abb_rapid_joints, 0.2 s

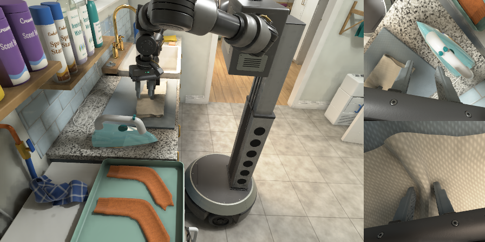R joints 89 -2 -126 82 -54 3 -9, 509 -37 32, 1 0 -100, 7 -100 0, 32. L joints 116 41 -121 120 -68 6 109, 479 292 237, 9 0 -100, 83 55 7, 40. Torso joints 851. Base. Camera 300 1041 681, 2 -80 -61, -100 -6 5
T_ROB_R: MoveAbsJ [88.9,-1.9,-126.0,81.8,-54.0,3.2,-8.9], vmax, fine, tool0;
T_ROB_R: g_MoveTo 32.2;
T_ROB_L: MoveAbsJ [116.0,41.0,-120.5,119.9,-68.3,5.7,109.0], vmax, fine, tool0;
T_ROB_L: g_MoveTo 39.6;
Set_torso [850.9];
Set_base [0.0,0.0,0.0];

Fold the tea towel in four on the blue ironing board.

T_ROB_R: MoveAbsJ [88.5,-2.2,-126.2,80.8,-54.0,3.9,-9.4], vmax, fine, tool0;
T_ROB_R: g_MoveTo 23.3;
T_ROB_L: MoveAbsJ [116.0,40.9,-120.5,119.7,-68.3,5.8,108.9], vmax, fine, tool0;
